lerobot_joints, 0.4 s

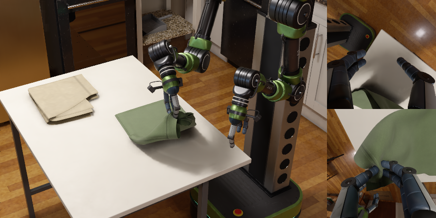R joints -30 27 100 -141 87 -35, 528 152 176, 0 24 -97, -20 -95 -23, 3, tips 0 -14 143, 12 7 145, -12 6 146. L joints 14 -18 144 -10 -92 -167, 339 299 93, -8 -5 -100, 86 50 -10, 70, tips 0 44 146, 12 -43 146, -12 -43 147. Torso joints 579. Base. Camera 1371 1534 1287, -41 -72 -56, -87 50 0
{"right_j1.pos": -30.1, "right_j2.pos": 26.7, "right_j3.pos": 100.0, "right_j4.pos": -141.3, "right_j5.pos": 86.8, "right_j6.pos": -35.3, "right_grip.pos": 2, "right_thumb_x.pos": 0.0, "right_thumb_y.pos": -14.1, "right_thumb_z.pos": 143.0, "right_index_x.pos": 11.5, "right_index_y.pos": 6.6, "right_index_z.pos": 145.0, "right_middle_x.pos": -11.5, "right_middle_y.pos": 5.7, "right_middle_z.pos": 145.5, "left_j1.pos": 13.6, "left_j2.pos": -17.7, "left_j3.pos": 143.7, "left_j4.pos": -9.5, "left_j5.pos": -92.5, "left_j6.pos": -166.5, "left_grip.pos": 55, "left_thumb_x.pos": 0.0, "left_thumb_y.pos": 44.4, "left_thumb_z.pos": 145.5, "left_index_x.pos": 11.5, "left_index_y.pos": -42.5, "left_index_z.pos": 146.4, "left_middle_x.pos": -11.5, "left_middle_y.pos": -42.8, "left_middle_z.pos": 146.7, "t1.pos": 578.7, "forward.pos": 0.0, "left.pos": 0.0, "turn_left.pos": 0.0}

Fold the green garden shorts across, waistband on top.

{"right_j1.pos": -23.4, "right_j2.pos": 25.4, "right_j3.pos": 107.4, "right_j4.pos": -133.8, "right_j5.pos": 91.7, "right_j6.pos": -34.3, "right_grip.pos": 0, "right_thumb_x.pos": 0.0, "right_thumb_y.pos": 8.8, "right_thumb_z.pos": 130.7, "right_index_x.pos": 11.5, "right_index_y.pos": -11.7, "right_index_z.pos": 135.5, "right_middle_x.pos": -11.5, "right_middle_y.pos": -14.8, "right_middle_z.pos": 134.7, "left_j1.pos": 13.6, "left_j2.pos": -17.7, "left_j3.pos": 143.7, "left_j4.pos": -9.5, "left_j5.pos": -92.4, "left_j6.pos": -166.5, "left_grip.pos": 55, "left_thumb_x.pos": 0.0, "left_thumb_y.pos": 43.7, "left_thumb_z.pos": 145.5, "left_index_x.pos": 11.5, "left_index_y.pos": -42.8, "left_index_z.pos": 146.4, "left_middle_x.pos": -11.5, "left_middle_y.pos": -43.1, "left_middle_z.pos": 146.7, "t1.pos": 578.8, "forward.pos": -0.1, "left.pos": -0.1, "turn_left.pos": 0.0}
